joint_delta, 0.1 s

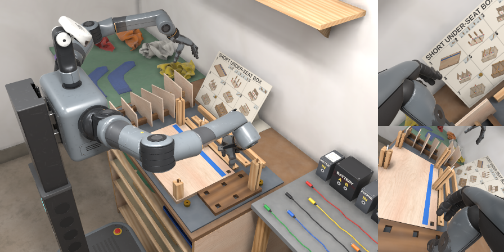R joints 81 106 -89 107 138 -59 -67, 483 -379 213, -1 0 -100, 35 94 -1, 46, tips 17 15 123, 26 78 125, 6 78 125, -13 40 67. L joints 77 71 -66 73 -95 59 -164, 695 268 289, 0 1 -100, -100 10 0, 96, tips 17 13 122, 29 -106 123, 6 -107 125, -18 -107 121. Torso joints 707. Base. Camera -204 -1165 1196, 42 66 -62, 84 -54 1

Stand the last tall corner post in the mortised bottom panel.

R495511505519422599692500t500500500i500500500m500500500r500500500 L500499500499500500499500t500500500i500500500m500500500r500500500 B500500500
